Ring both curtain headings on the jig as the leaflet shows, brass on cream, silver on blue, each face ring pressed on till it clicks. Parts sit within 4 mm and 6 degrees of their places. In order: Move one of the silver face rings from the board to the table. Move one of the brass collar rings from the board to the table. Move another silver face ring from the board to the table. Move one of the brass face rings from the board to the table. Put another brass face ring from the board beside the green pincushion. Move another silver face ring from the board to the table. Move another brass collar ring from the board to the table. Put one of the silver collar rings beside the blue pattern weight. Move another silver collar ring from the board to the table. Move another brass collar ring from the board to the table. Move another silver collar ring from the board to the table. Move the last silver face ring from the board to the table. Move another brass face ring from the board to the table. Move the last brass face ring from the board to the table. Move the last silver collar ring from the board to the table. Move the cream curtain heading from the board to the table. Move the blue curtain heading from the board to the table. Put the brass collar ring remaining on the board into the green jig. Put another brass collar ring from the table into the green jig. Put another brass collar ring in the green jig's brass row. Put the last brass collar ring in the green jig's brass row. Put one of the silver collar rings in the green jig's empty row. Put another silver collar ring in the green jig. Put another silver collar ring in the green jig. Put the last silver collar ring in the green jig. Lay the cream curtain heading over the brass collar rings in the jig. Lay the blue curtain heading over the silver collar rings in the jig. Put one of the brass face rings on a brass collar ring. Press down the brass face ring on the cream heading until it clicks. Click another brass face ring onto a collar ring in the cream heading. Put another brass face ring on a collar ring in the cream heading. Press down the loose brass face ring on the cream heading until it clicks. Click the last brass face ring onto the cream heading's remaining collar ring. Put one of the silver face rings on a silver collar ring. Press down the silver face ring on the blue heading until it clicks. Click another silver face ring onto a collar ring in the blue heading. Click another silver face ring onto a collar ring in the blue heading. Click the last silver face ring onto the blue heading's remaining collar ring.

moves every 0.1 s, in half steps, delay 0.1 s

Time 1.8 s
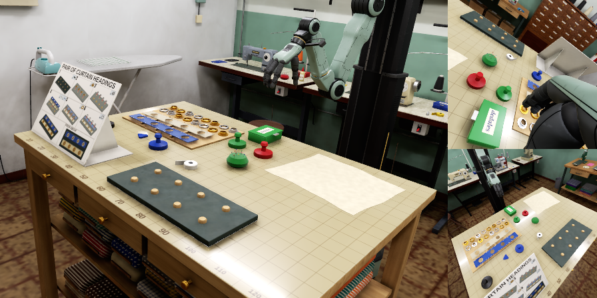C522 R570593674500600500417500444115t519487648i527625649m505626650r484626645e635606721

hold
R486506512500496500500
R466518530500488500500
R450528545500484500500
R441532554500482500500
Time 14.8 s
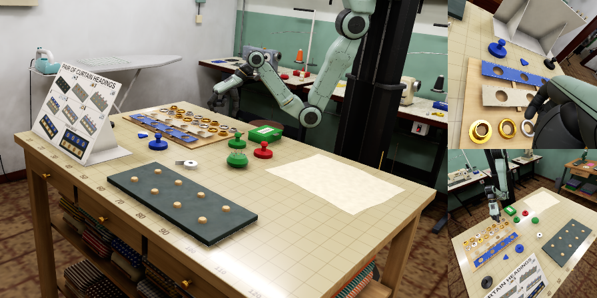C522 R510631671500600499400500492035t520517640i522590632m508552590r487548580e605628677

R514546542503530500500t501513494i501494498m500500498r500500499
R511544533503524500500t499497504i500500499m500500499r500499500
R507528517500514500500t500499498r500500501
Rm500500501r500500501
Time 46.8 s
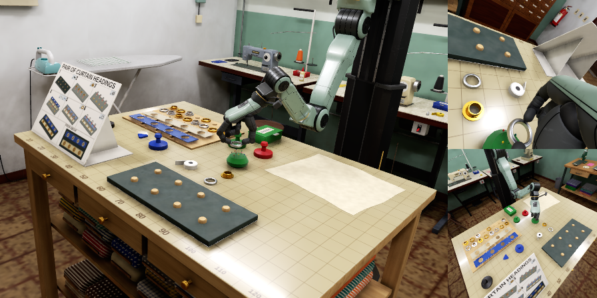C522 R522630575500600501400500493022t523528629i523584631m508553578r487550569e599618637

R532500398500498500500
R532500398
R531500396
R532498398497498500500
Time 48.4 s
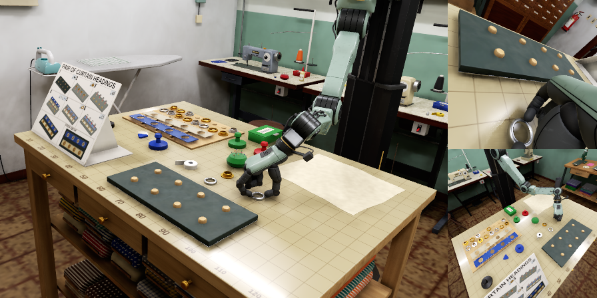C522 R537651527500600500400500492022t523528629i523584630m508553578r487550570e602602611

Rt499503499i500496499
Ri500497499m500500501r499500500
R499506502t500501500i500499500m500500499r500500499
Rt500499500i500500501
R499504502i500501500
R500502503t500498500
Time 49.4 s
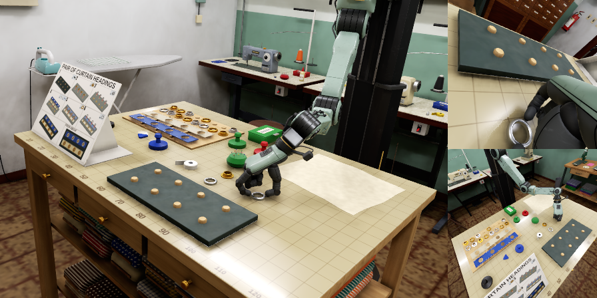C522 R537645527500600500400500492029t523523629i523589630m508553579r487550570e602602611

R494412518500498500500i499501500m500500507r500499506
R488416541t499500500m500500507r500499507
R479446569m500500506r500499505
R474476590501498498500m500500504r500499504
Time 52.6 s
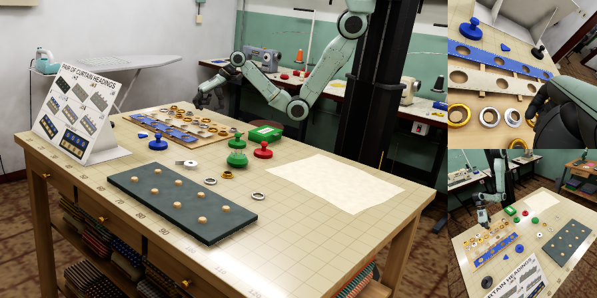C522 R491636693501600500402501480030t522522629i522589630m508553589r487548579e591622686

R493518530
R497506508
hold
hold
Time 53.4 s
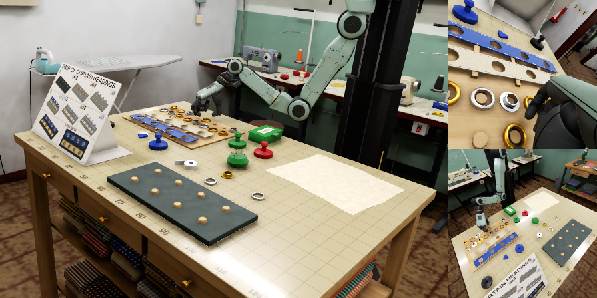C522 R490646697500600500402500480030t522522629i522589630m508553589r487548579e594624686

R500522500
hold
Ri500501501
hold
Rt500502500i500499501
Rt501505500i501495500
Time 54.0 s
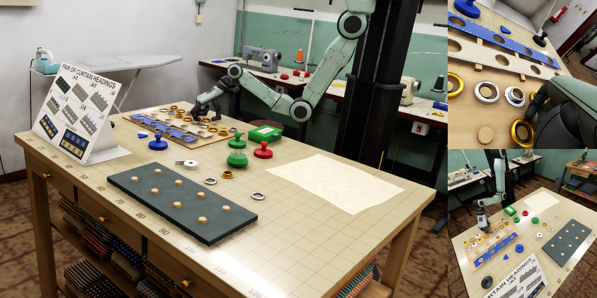C522 R490649697500600500402500480030t522522629i522590630m508553589r487548579e596624686

hold
Rt500505500i500495500
Ri500495500
Rt500499500i500499500
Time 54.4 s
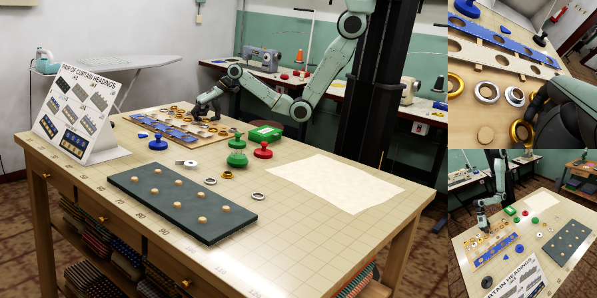C522 R490649697500600500402500480022t522527629i522585631m508553589r487548579e596624686

Rt500501499i500497499m500500497r500501498
Rt501502499m500500496r500500496
R500494500t501504499i501496499
R500462500m500500496r500500497
R501428496t500504499m500500496r500500497
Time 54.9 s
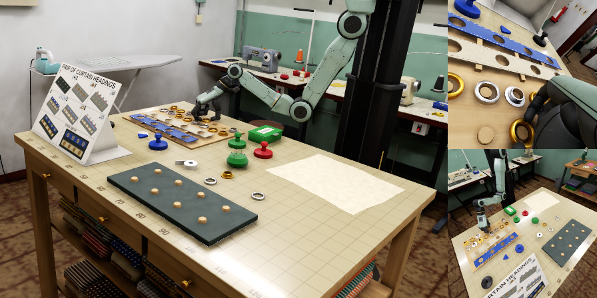C522 R490648697500600500402500480022t523527629i523584630m508553585r487548576e594624686

R505416476500498500500m500500496r500500497
R509420450501496498500m500500496r500501497
R513450421501494498500
R514480399500492500500m500501497r500501497
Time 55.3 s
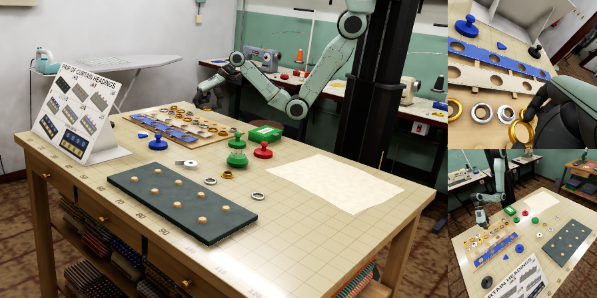C522 R491630689499600501402499478022t523528629i523584631m508553580r487549572e590622684

R516496390498490499500
R517500391498490499500
R519502393498492499500r500501499
R516500393500492500500
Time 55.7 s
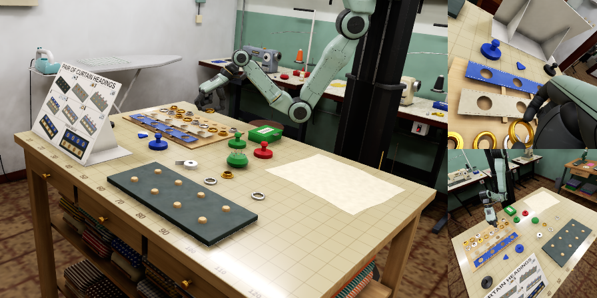C522 R495630665500600500404500472022t523528629i523584631m508554578r487550570e592623676

R516498393500492500500
R517500391498490499500
R518500394498490499500
R518500394500492500500
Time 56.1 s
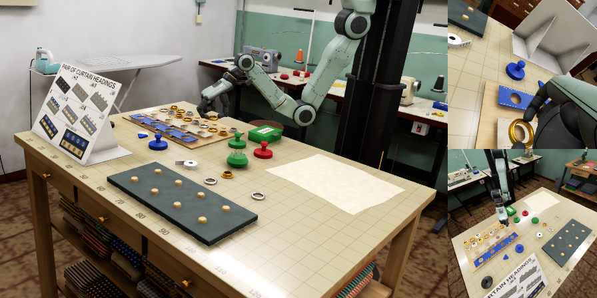C522 R499630641500600501406500465022t523528629i523584631m508554578r487551569e593623668

R518500394499492502500
R516500393497492500500
R516500393498492499500
R518500394500490500500
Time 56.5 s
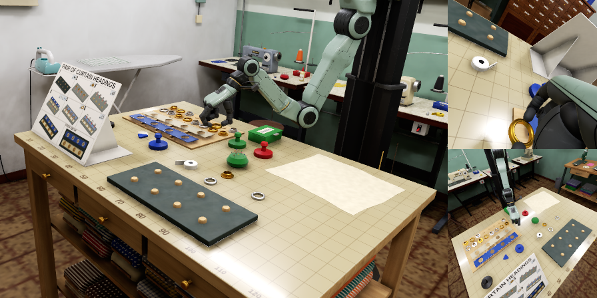C522 R503630614500600501409501459022t523528629i523584631m508554578r487551569e592622659

R518498394499490502500
R518500394497492500500
R517500391497492500500
R517500391497492500500
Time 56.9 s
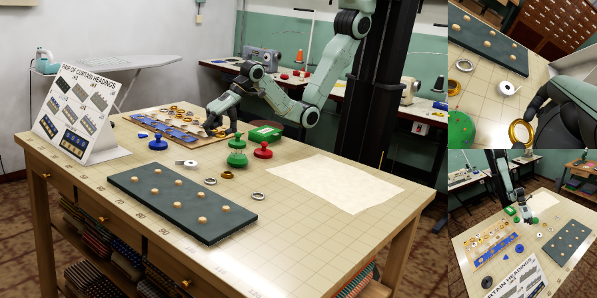C522 R507630590500600501412500453022t523528629i523584631m508554578r487551569e591619649

R518500394500492500500
R516500396500490500500
R518498394497490500500
R516500396497492500500
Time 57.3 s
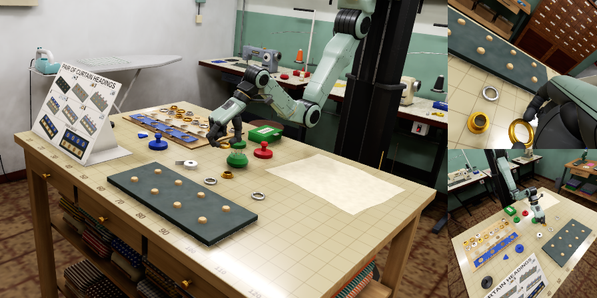C522 R511630565500600501415501447022t523528629i523584631m508554578r487551569e589613637

R514508399499492502500
R513520408499492502500
R510544443
R503564475
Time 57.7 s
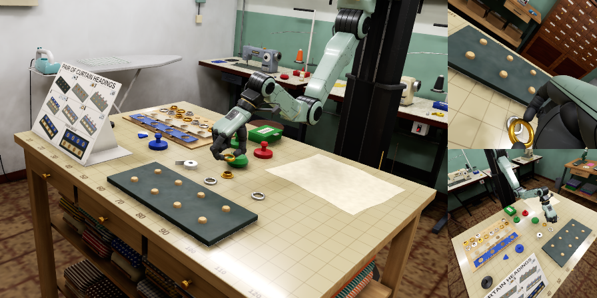C522 R513633547500600501418501443022t523528629i523584631m508554578r487551569e588608627

R501570496
R498564503
R498552503
R500538503
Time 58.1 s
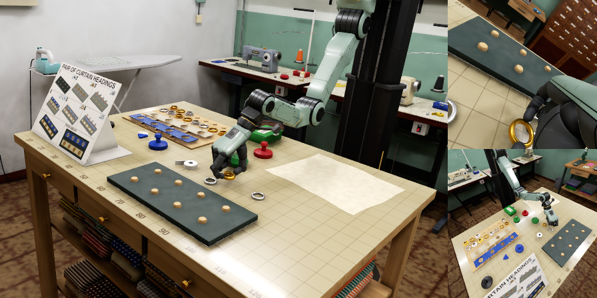C522 R514649545500600501418501443022t523528629i523584631m508554578r487551569e591610629

R500520503
hold
hold
R499502502t500502499i500498499
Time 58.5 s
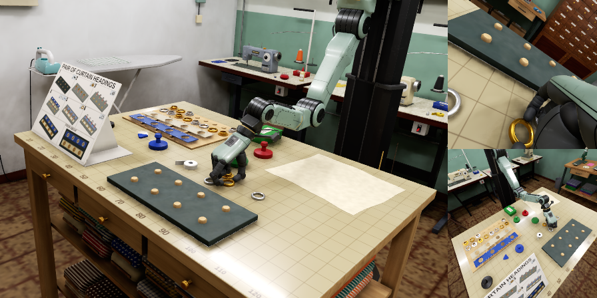C522 R514651546500600500418500443022t523528629i523584630m508554578r487551569e591611630

R499500502t500499500i500499500
Ri500501500
R499498502
R500498500t500499500i500502500
R498490499t500498500i500502500
R498460499t499496500i499505500m500499502r500499502
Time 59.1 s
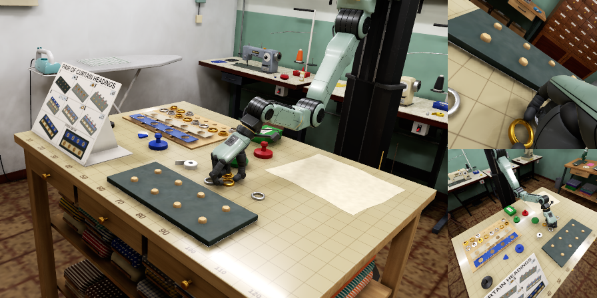C522 R513649546500600501418500443026t522525629i523586630m508554578r487551569e591611630

R500426503i499504500m500499506r500498506
R495412521m500500507r500499507
R488416543500502500500m500500507r500499507
R478446571500504500500m500500506r500500505
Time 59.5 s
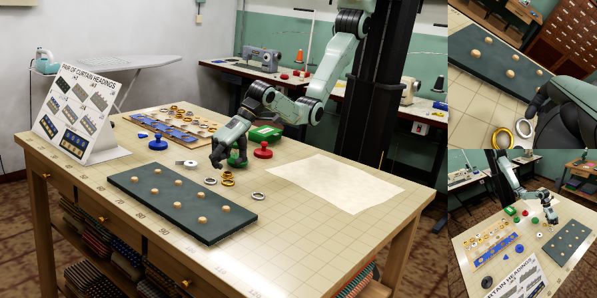C522 R512631552499600499417498444030t522523629i522590630m508553586r487549577e588609630

R471478595501506498500
R469496604501506498500
R468498605501506498500
R468500605501506498500
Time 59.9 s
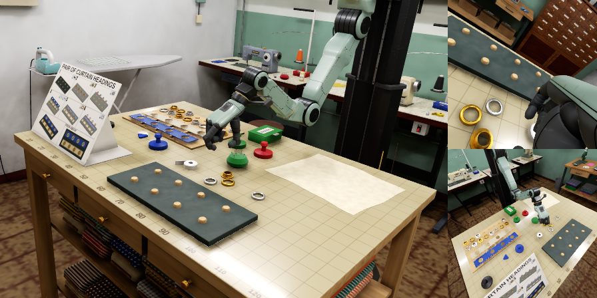C522 R505629575499600499415499448030t522523629i522590630m508553589r487549579e587614640

R469502604501506498500
R469502604501506498500
R468502605503508500500
R469500604503508500500
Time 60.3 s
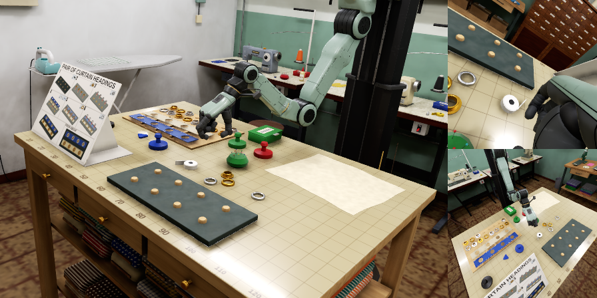C522 R499630596499600500412499452030t522523629i522590630m508553589r487549579e587617651

R470500602501506498500
R469500604500506500500
R469500604502506501500
R470500602503506500500
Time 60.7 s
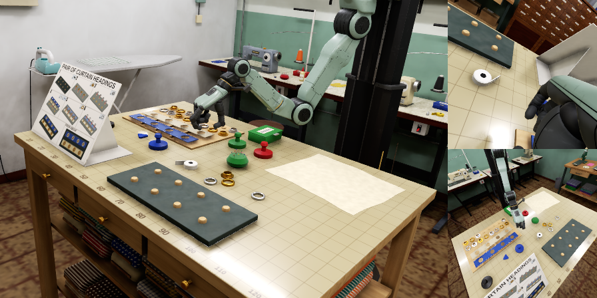C522 R492630619499600500410499456030t522523629i522590630m508553589r487549579e586619660

R469498604501508498500
R468500602500508500500
R468500602502506501500
R470500602502506501500
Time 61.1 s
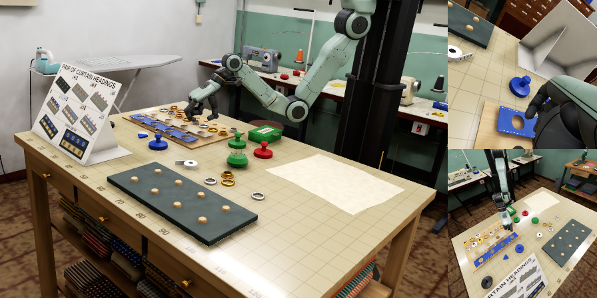C522 R484629645499600500408499461030t522523629i522590630m508553589r487549579e583619669

R470500602500506500500
R469500604501506498500
R469498604502508501500
R469502604502508501500
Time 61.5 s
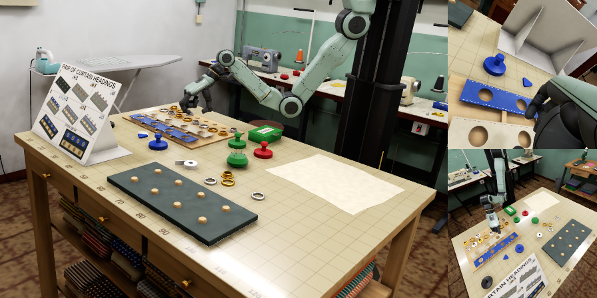C522 R478629665500600500406500465030t522523629i522590630m508553589r487549579e579616678

R470506602500506500500
R470516599500506500500
R471530595502506501500
R475536578502506501500
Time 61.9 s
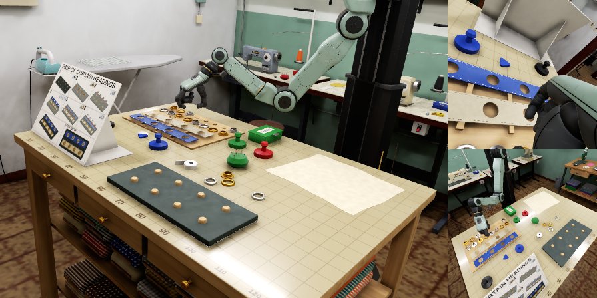C522 R471633688500600500405500469030t522523629i522590630m508553589r487549579e575613687

R485534558
R492520531502502501500
hold
hold
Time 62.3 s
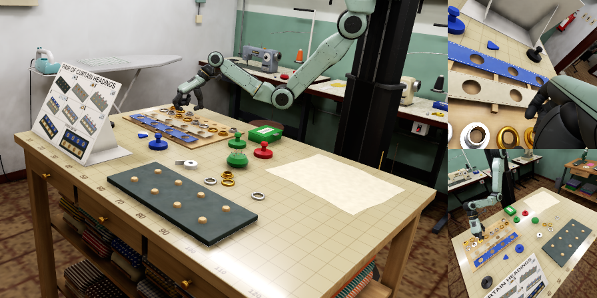C522 R469638696500600500404500471030t522523629i522590630m508553589r487549579e574612690

hold
R500526497
R498552496
R498554496
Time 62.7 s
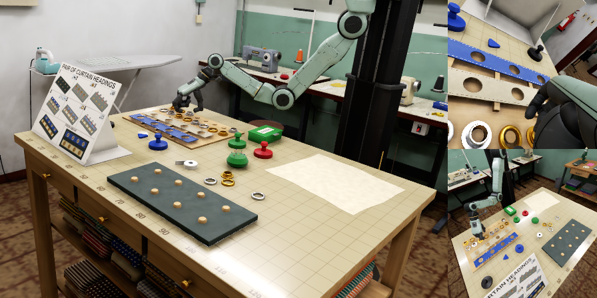C522 R469644696500600500404500471030t522523629i522590630m508553589r487549579e576614690

R500540497
R501522498
hold
hold
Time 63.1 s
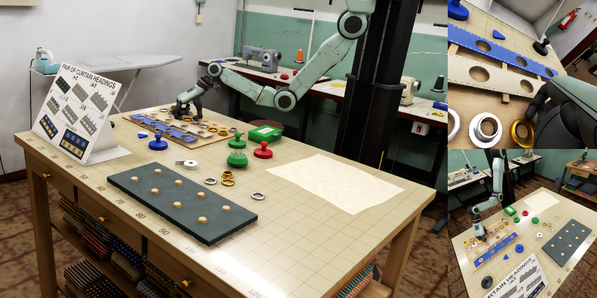C522 R469649695500600500404500471030t522523629i522590630m508553589r487549579e577615689

Rt500503500i500497501
Rt501505500i501495501
hold
Rt501504500i501495500
Rt500503500i500495500
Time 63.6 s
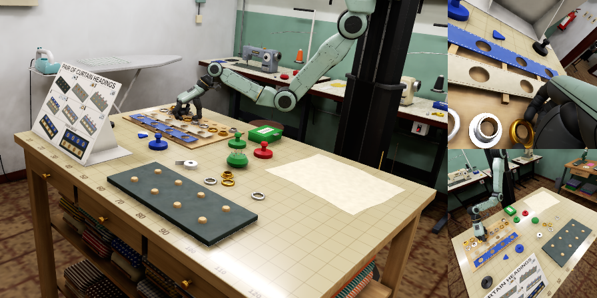C522 R469649695500600500404500471023t522527629i523585631m508553589r487549579e577615689

Rt500499499i500499499
Rt500501499i500497499m500500498r500500498
Rt500502499m500500496r500500496
R500480500t500504499i500496499
R500446500m500500496r500500497
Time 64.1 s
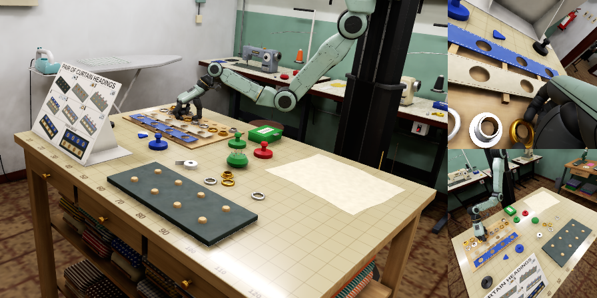C522 R469648695500600500404500471022t522527629i522584630m508553586r487549576e577614689

R504420488500496500500t500504499m500500496r500500497
R512414467500488500500m500500496r500500497
R521432441500480500500m500500496r500501497
R527464416500470497500
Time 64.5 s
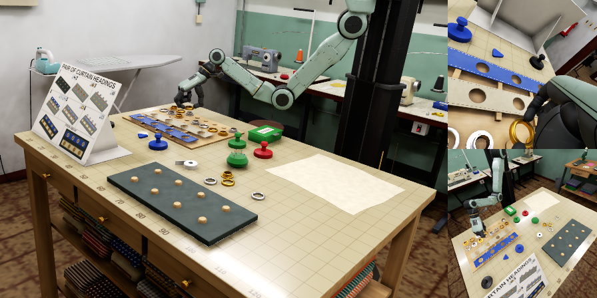C522 R472630686499600500408499460022t522527629i522584630m508553580r487549572e574612688

R532490402500464497500m500500497r500501497
R532498398498462499500
R534500396498462499500
R535502397500464497500
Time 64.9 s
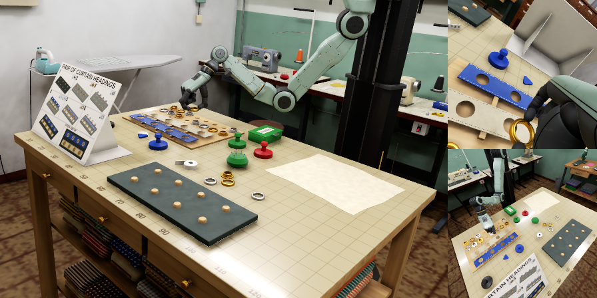C522 R478629666499600500421500439022t522528629i522584630m508553578r487550569e575614681

R534500399498464499500
R535500397498462499500
R535500397498462499500
R534500399498464499500
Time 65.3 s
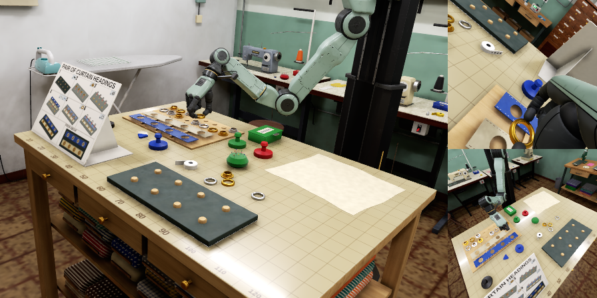C522 R487629640500600501444500417022t522528629i522584630m508553578r487550569e575614674

R534500399498464499500
R534500399498462499500
R533500400500464500500
R534500399498464499500
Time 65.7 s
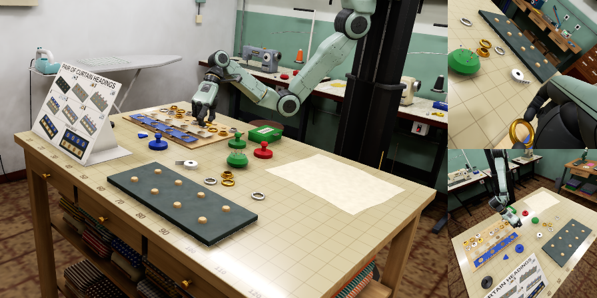C522 R494630621500600501466501406022t522528629i522584630m508553578r487550569e574613665

R532506402498464499500
R530516408498466499500
R523534430497476500500
R512556467499488502500
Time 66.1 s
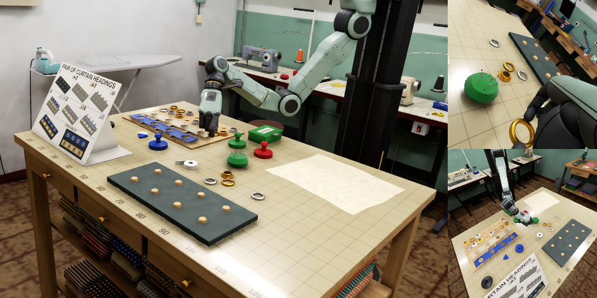C522 R500634601500600501490501400022t522528629i522584630m508553578r487550569e573610657

R504568491
R500566500
R500556503
R499542502
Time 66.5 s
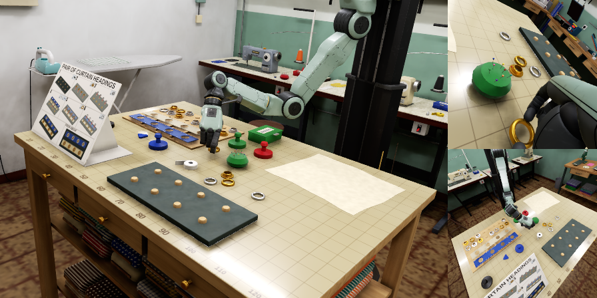C522 R501649600500600501492501400022t522528629i522584630m508553578r487550569e576613657

R500526500
hold
hold
Rt500502499i500497499r500501500
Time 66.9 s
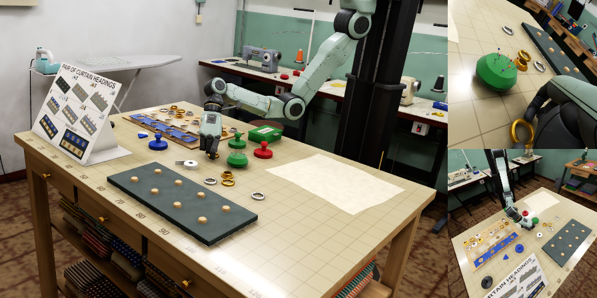C522 R501651600500600500492500400022t522528629i523584630m508553578r487550569e577614658

Rt500501500i500499500r500501500
R500498500t500499500i500501500r500499500
R500496500r500499500
Rt500499500i500501500
R500492500t500498500i500502500m500500501r500500501
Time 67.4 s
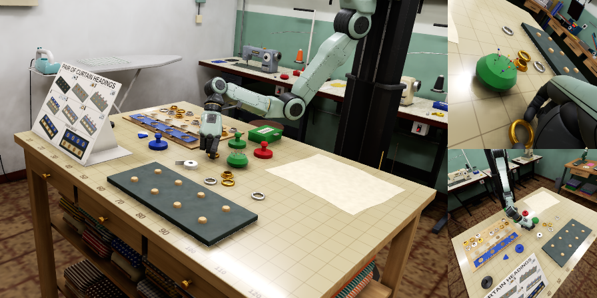C522 R501650600500600500492500400024t522526629i522585630m508553578r487550569e577614658

R500460500t500496500i500505500m500499506r500499505
R500428503m500500507r500499507
R498412516500508500500i499503500m500500507r500499507
R495414531498518499500m500500506r500500505
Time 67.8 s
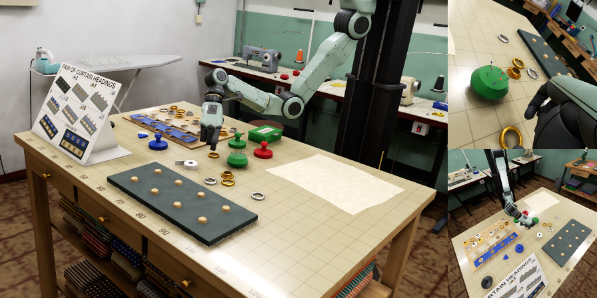C522 R501637601499600500489500401029t522523629i522590630m508553585r487549576e575612657

R490444547500526497500r500500503
R490478562501532498500r500500502
R489496566501536498500m500500501
R489500566500538500500
